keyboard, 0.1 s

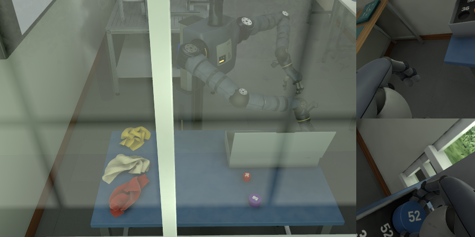R 626 1186 1322, -3 100 -1, 53 1 -85, 45, tips 15 16 124, 24 76 125, 6 76 125, -10 43 56, -22 42 51. L 622 1109 1714, 0 100 0, -72 0 69, 60, tips 15 -9 124, 24 -84 125, 7 -85 125, -10 -40 66, -21 -39 60. Base. Camera 1272, -1 60 80, 100 2 0

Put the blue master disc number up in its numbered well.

R> x15 L> x1
